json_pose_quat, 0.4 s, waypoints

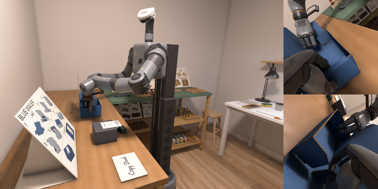R 507 -193 46, 43 -1 -90, 9 100 3, 0, tips 17 36 107, 24 50 108, 6 45 64, -14 43 56. L 479 28 55, 0 1 -100, 3 100 1, 7, tips 16 -36 123, 25 -60 124, 6 -60 123, -14 -43 56. Base. Camera 551 1112 452, -37 -89 -25, -93 37 4
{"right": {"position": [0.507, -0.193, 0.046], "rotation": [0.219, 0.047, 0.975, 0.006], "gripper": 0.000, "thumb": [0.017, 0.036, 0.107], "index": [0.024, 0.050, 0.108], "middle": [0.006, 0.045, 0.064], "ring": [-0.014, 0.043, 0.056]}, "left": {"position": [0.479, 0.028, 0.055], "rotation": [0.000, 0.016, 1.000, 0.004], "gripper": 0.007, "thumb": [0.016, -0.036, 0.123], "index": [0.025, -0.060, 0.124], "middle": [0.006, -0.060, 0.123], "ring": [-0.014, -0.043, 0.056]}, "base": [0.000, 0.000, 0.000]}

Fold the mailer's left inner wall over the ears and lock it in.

{"right": {"position": [0.507, -0.192, 0.042], "rotation": [0.217, 0.045, 0.975, 0.004], "thumb": [0.021, 0.054, 0.096], "index": [0.023, 0.036, 0.098], "ring": [-0.013, 0.043, 0.057]}, "left": {"position": [0.480, 0.028, 0.046], "rotation": [-0.004, 0.015, 1.000, 0.003], "gripper": 0.000, "thumb": [0.019, -0.053, 0.117], "index": [0.024, -0.053, 0.121], "middle": [0.006, -0.056, 0.121]}}
